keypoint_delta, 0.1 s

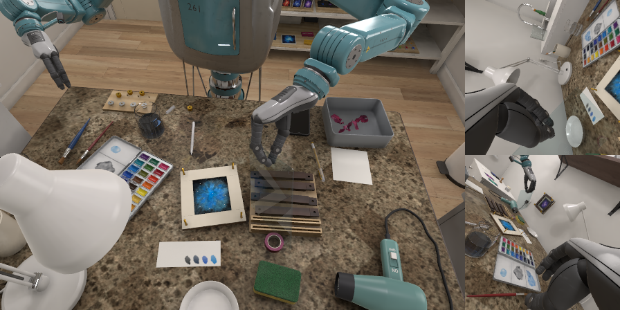R -478 499 640, 18 94 -29, 51 -34 -79, 34, tips 15 23 124, 21 71 126, 5 71 125. L 69 422 313, -4 85 -53, 94 21 27, 0, tips 16 -41 124, 22 -53 125, 5 -53 125. Base. Camera 672, 0 80 60, 100 0 0

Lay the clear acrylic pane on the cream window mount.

R500500500498502504502499496t499499501i500500500m500500500 L487509531483479470481484484t503469484i497519490m500512493 B500500500
